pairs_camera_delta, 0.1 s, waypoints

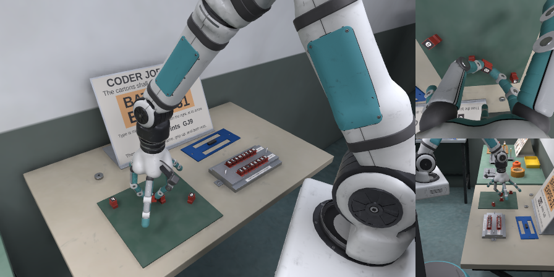R -151 145 777, -12 83 54, -95 -25 17, 85, tips 0 -16 147, 112 -36 129, 11 14 148, -69 95 129, -112 -36 129. Camera 604, 6 -84 -55

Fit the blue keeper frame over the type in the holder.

position x=-1 y=+19 z=+12 rotation rx=+0.0 ry=+0.0 rz=+0.6 grip=-1 thumb thumb_x=+0 thumb_y=+1 thumb_z=-1 index index_x=+0 index_y=+0 index_z=+0 middle middle_x=-1 middle_y=-1 middle_z=-1 ring ring_x=+0 ring_y=+0 ring_z=+0 little little_x=+0 little_y=+0 little_z=+0
